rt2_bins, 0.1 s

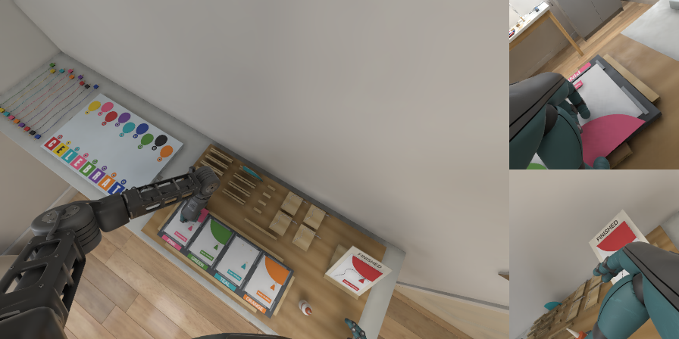R -23 -251 145, 63 76 -13, 77 -64 -1, 96, tips 16 -12 123, 24 106 124, 6 106 126, -10 40 66. L 348 247 30, 0 1 -100, 80 -60 0, 35, tips 16 -13 111, 15 -81 112, 6 -44 74, -10 -40 66. Base. Head 3 69. Camera 216 2 874, 36 2 -93, 4 -100 0

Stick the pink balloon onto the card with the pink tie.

0 128 128 128 128 128 128 0 128 128 128 128 128 128 128 128 128 128 128 128 127 128 127 128 128 128 162 128 128 128 128 128 128 128 128 128 128 128 128 128 128 128 128 128
